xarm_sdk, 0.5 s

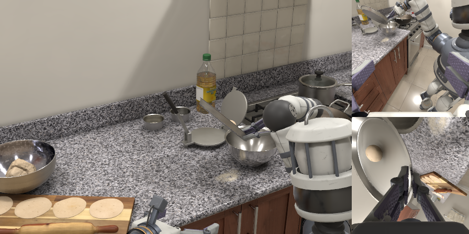R 279 -531 185, 86 0 -50, -31 78 -54, 6. L 326 106 288, -34 -89 -30, -94 35 2, 120. Camera 135 889 914, 24 -87 -43, -96 -26 -1
right.set_servo_cartesian([279.3, -531.0, 185.3, -133.1, 42.6, -122.2])
right.set_gripper_position(42)
left.set_servo_cartesian([325.8, 106.4, 288.3, 176.0, -72.4, -106.9])
left.set_gripper_position(850)

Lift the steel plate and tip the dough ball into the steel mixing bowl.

right.set_servo_cartesian([277.2, -546.8, 191.2, -119.6, 61.2, -119.2])
right.set_gripper_position(1)
left.set_servo_cartesian([325.9, 106.6, 288.1, 175.9, -72.4, -106.8])
